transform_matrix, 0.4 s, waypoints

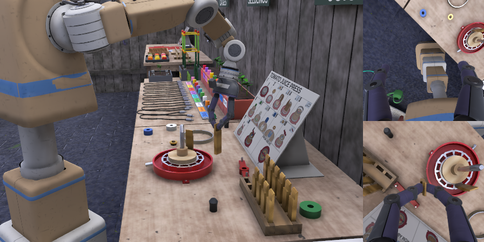R 419 -364 175, -30 4 -95, 10 100 1, 0, tips 0 -7 145, 0 10 146. L 396 104 422, 0 0 -100, 0 -100 0, 126, tips 0 75 146, 0 -74 147. Base. Camera -453 -960 533, 72 62 -31, 65 -76 -2
right matrix: -0.948 0.096 -0.305 0.419 0.087 0.995 0.043 -0.364 0.308 0.014 -0.951 0.175; gripper: 0.000; thumb: 0.000 -0.007 0.145; index: 0.000 0.010 0.146
left matrix: 1.000 -0.001 -0.002 0.396 -0.001 -1.000 0.003 0.104 -0.002 -0.003 -1.000 0.422; gripper: 0.126; thumb: 0.000 0.075 0.146; index: 0.000 -0.074 0.147
base: 0.000 0.000 0.000

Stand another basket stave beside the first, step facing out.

right matrix: -0.852 -0.440 -0.285 0.433 -0.423 0.898 -0.122 -0.322 0.309 0.017 -0.951 0.177; thumb: 0.000 0.013 0.134; index: 0.000 -0.021 0.128
left matrix: 1.000 -0.001 -0.001 0.396 -0.001 -1.000 0.001 0.104 -0.001 -0.001 -1.000 0.422
